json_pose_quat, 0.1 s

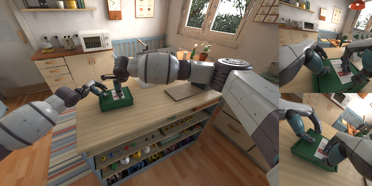R 795 -89 91, -9 1 -100, 100 0 -9, 19, tips 21 39 153, 29 79 155, 6 77 154. L 859 -1 94, 16 -71 -68, -98 -1 -21, 35, tips 21 -30 153, 30 -86 155, 6 -85 155. Base. Head -19 38. Camera 204 -28 551, 75 -26 -61, -33 -95 0
{"right": {"position": [0.795, -0.089, 0.091], "rotation": [0.038, -0.707, -0.706, 0.029], "gripper": 0.019, "thumb": [0.021, 0.039, 0.153], "index": [0.029, 0.079, 0.155], "middle": [0.006, 0.077, 0.154]}, "left": {"position": [0.859, -0.001, 0.094], "rotation": [0.201, 0.623, -0.673, 0.344], "gripper": 0.035, "thumb": [0.021, -0.030, 0.153], "index": [0.030, -0.086, 0.155], "middle": [0.006, -0.085, 0.155]}, "base": [0.000, 0.000, 0.000], "head": [-0.332, 0.661]}

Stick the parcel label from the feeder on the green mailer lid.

{"right": {"position": [0.778, -0.085, 0.082], "rotation": [0.045, -0.705, -0.706, 0.043], "gripper": 0.015, "index": [0.029, 0.070, 0.153]}, "left": {"position": [0.860, -0.002, 0.079], "rotation": [0.208, 0.629, -0.671, 0.333], "gripper": 0.038, "thumb": [0.018, -0.028, 0.153], "index": [0.030, -0.085, 0.155], "middle": [0.004, -0.086, 0.156]}, "head": [-0.330, 0.661]}
